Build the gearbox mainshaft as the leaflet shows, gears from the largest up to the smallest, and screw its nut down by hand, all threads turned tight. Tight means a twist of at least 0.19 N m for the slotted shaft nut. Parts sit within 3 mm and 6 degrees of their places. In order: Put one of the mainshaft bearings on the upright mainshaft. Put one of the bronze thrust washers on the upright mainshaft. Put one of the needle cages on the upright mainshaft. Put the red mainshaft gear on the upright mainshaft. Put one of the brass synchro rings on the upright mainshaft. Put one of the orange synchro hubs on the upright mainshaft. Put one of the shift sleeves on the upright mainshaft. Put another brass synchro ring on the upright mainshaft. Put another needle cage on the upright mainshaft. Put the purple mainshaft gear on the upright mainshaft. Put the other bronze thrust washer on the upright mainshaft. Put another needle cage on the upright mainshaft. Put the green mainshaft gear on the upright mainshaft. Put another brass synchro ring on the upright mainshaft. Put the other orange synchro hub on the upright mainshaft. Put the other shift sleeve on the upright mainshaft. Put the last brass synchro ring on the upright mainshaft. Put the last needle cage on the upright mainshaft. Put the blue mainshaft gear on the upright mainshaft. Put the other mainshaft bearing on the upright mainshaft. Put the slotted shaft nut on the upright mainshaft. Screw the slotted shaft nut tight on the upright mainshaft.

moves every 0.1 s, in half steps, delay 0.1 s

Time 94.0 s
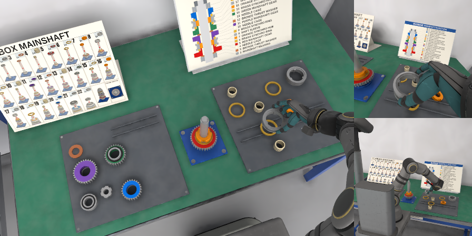C565 R562712342443582492485500599042t512501605i512575605m505538553e568630263

R450458502500458502500
R450460502500458502500
R450460500500458500500
R450458500500458500500
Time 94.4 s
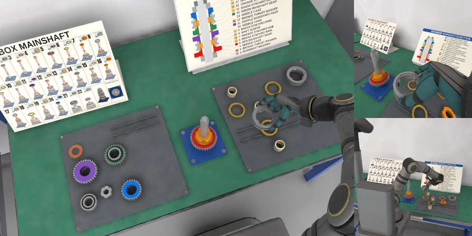C565 R553705342447582477460500591042t512501605i512575605m505538553e566631265

R448458499500458500500
R446458501498458500500
R444460501498458500500
R442460501500458502500
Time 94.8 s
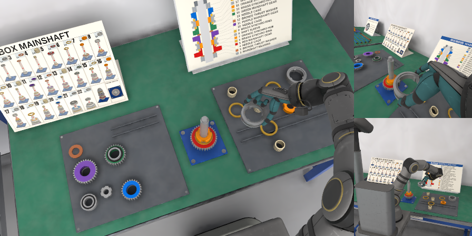C565 R543697341456582463437500578042t512501605i512575605m505538553e565632269

R438464499500458502500
R432470499500458502500
R426480498500458500500
R418488498500458500500
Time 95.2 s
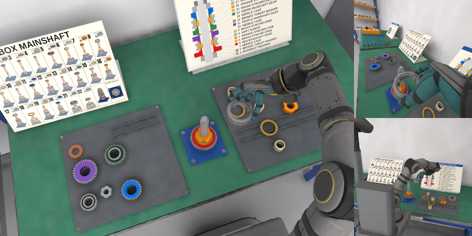C565 R532692341466581453418500558042t512501605i512575605m505538553e564634274

R412498496500458500500
R408506495500460502500
R414510496500468502500
R426510496500478500500
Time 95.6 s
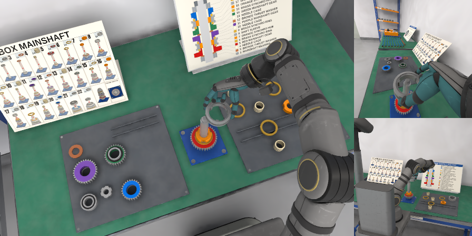C565 R516692340480581445406500535042t512501605i512575605m505538553e560639281

R454504498
R480500499500496500500
hold
hold
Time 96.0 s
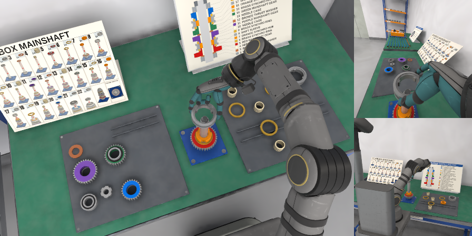C565 R509693339484581444404500528042t512501605i512575605m505538553e556641285

R504502500t501522499i502478498
R506508500
R506522500
R504538500
R502558500
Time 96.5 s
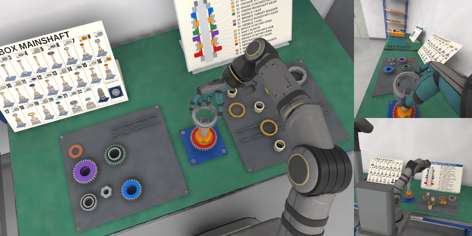C565 R509694339484581444404500528043t512501605i513575605m505538553e556641286

R502572500
R502584500e515528521
R502588500
R502588500
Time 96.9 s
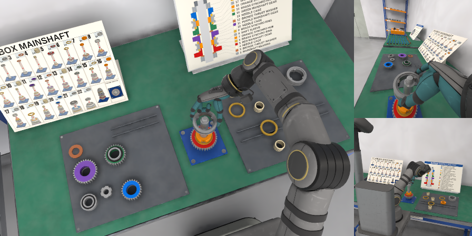C565 R509707339484581444404500528043t511501604i513574605m505538553e558645288

R500582500
R500568500
R500550500
R500534500
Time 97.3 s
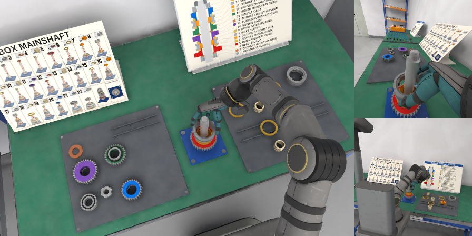C565 R510722339484581444404500528043t511501604i513574605m505538553e560651293

R500526500
R500522500
R502520500
R502512500
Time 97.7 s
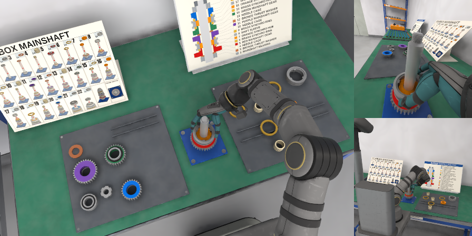C565 R509728339484581444404500528043t511501604i513574605m505538553e560654295

hold
Rt503523499
hold
hold
R500500498t503520500i501480499
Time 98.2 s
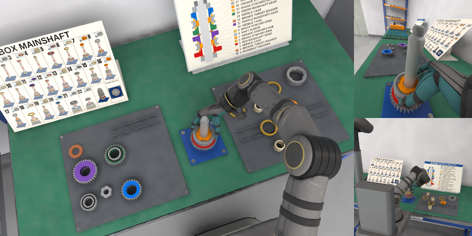C565 R510730339484581444404500528042t511501604i513575605m505538553e560655295

Rt502514501i500489501m500500501
Rt501502502i500502502m500501503
Rt501494500i501508500m500500506
Rt500491499i501511499m500498507
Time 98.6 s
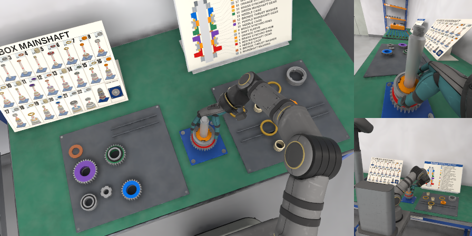C565 R510730339484581444404500528044t512501606i512578606m505538555e560655295

Rt500488498i501510498m500499507
Rm500499503
Rm500500502
hold
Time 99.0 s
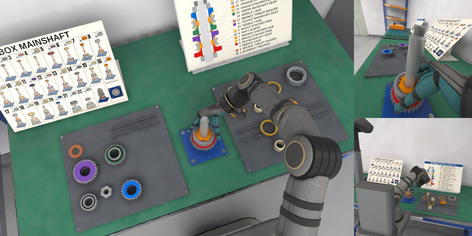C565 R510730339484581444404500528060t513490603i513589604m505536562e560655295

R504488508
R507470524
R516460541500508500500t500508500i500494501
R525464555498520502500t500510498i500489496
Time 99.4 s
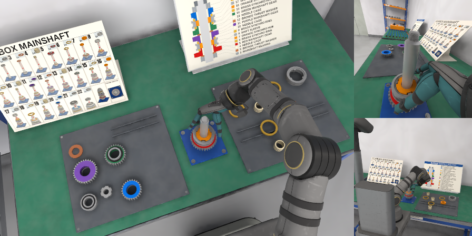C565 R510727342484581444404500528060t513490603i513588604m505536562e560655295

R537476556498532504500t500509497i500488493
R546490550498540504500t500507494i500494493
R550502541498542504500t500505496i500499496
R550508533496544504500t500507498i500497500m500500499
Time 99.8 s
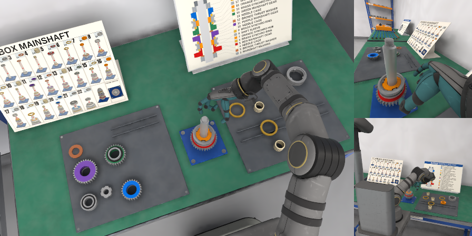C565 R517723351471580447412499547041t513502599i513575599m505536562e562656295

R549512526496544504500t498501499i499500499m500501500
R549512522498542504500t499500499
R547512520498542504500t500498499i500502499m500500501
R547514520498542504500t501499499i500501499
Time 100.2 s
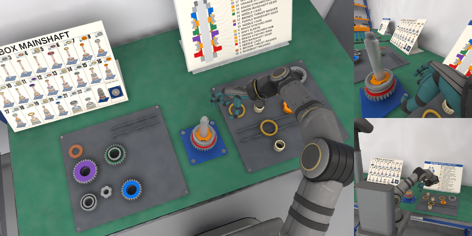C565 R525725357456578456427498569039t512504598i512575598m505537562e568655292

R547514520496544504500
R547514520496544504500
R547514520498542504500
R549516520498542504500
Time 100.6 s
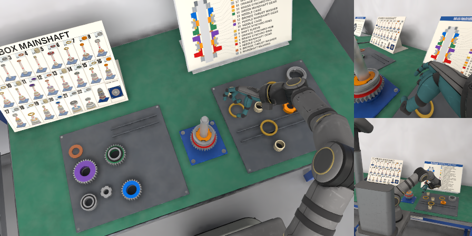C565 R533728361443576468449498586039t513504597i512575598m505536563e573653289

R551516521498542502500
R555518523496542502500
R557518525496538502500
R561520527498532504500
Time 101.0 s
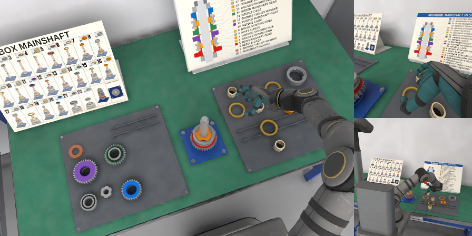C565 R543731365435574482473500596039t513504597i512575598m505536563e577652286

R551516523500522502500
R529508513500512500500
hold
R502500502500502500500
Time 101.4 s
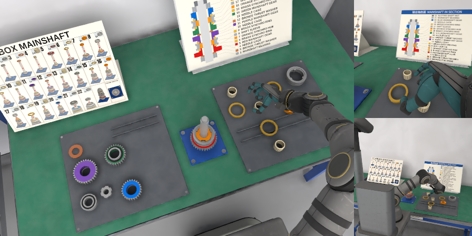C565 R550733369433573490485500599039t513504597i512575598m505536563e579654285

hold
hold
R486514497500508500500
R474528495500518500500
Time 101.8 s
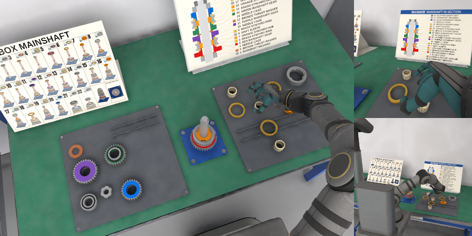C565 R550734369433573491486500599039t513504597i512575598m505536563e580655285

R462542492500526500500
R460546492500526500500
R462544492500518500500
R468538494
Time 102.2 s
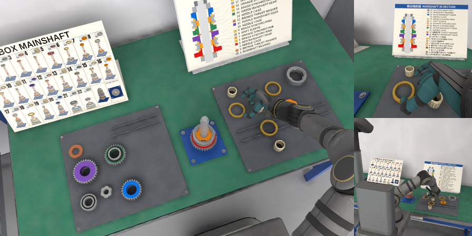C565 R544741368432573501501500600039t513504597i512575598m505536563e582655284

R474528497
R482522499
hold
hold
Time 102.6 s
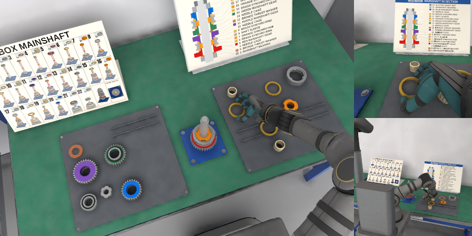C565 R540746367432573502503500600039t513504597i512575598m505536563e585660285

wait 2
R500502500
R500504500
R500506502
R498506502
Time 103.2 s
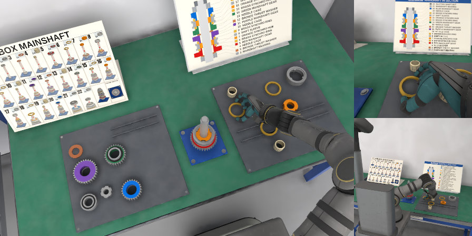C565 R540747368432573502503500600039t513504597i512575598m505536563e585661285

R498508500
R500500500
hold
hold
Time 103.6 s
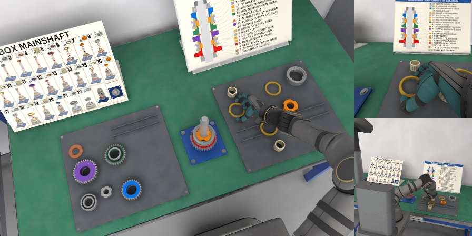C565 R540747368432573502503500600039t514504597i513575597m505536563e585661285

Rt499500500
Ri500500501
hold
R498500500t498500500
R498500500t499500500
R498498500
Rt500502497i500497497
Rt500505494i500495494
hold
Rt500504497i500496496
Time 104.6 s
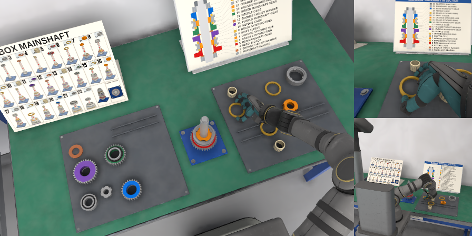C565 R539747368432573502503500600036t512506594i513572596m505536563e585661285

Rt501506498i500496498
Rt500503499i500497500m500500499
Rt500504499i501494500m500500497
Ri501494500
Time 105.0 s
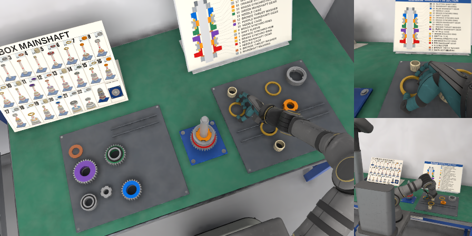C565 R539747368432573502503500600032t513510592i512572592m505536563e585661285

Ri501493500m500500497
Rm500500497
hold
hold
Rm500500497
